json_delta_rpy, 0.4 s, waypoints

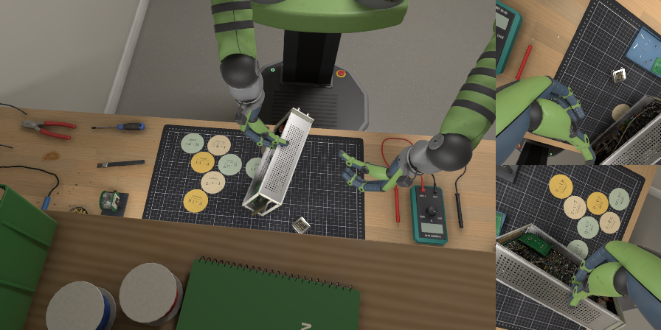R 646 -85 158, 15 74 -66, -12 -65 -75, 0, tips 14 35 146, 22 48 144, 6 48 144. L 693 76 155, -41 -83 -39, -29 -29 91, 52, tips 15 -7 146, 23 -74 144, 6 -75 144. Camera 1134 -72 1027, -43 -9 -90, -11 99 -5

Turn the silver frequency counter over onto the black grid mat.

{"right": {"position": {"x": 14.7, "y": -11.4, "z": 17.7}, "rotation": {"roll": -5.3, "pitch": 1.1, "yaw": 18.8}, "thumb": {"thumb_x": 3.8, "thumb_y": 31.4, "thumb_z": -5.6}, "index": {"index_x": -3.9, "index_y": -20.3, "index_z": -10.8}, "middle": {"middle_x": -0.6, "middle_y": -13.8, "middle_z": -7.7}}, "left": {"position": {"x": 12.1, "y": 8.3, "z": 7.5}, "rotation": {"roll": 2.4, "pitch": -7.1, "yaw": -8.8}, "thumb": {"thumb_x": 0.2, "thumb_y": -0.5, "thumb_z": -0.1}, "index": {"index_x": 0.4, "index_y": 0.2, "index_z": 0.0}, "middle": {"middle_x": 0.0, "middle_y": -0.1, "middle_z": -0.1}}}
